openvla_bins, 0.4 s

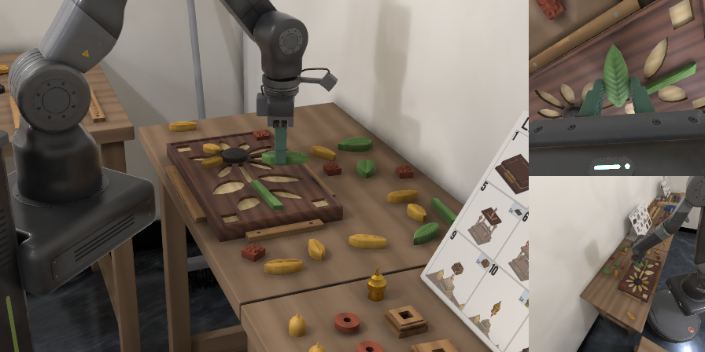R 31 -45 1464, 0 90 43, -4 43 -90, 35. Camera 679, 0 -90 -44

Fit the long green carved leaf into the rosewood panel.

124 141 136 128 136 133 67
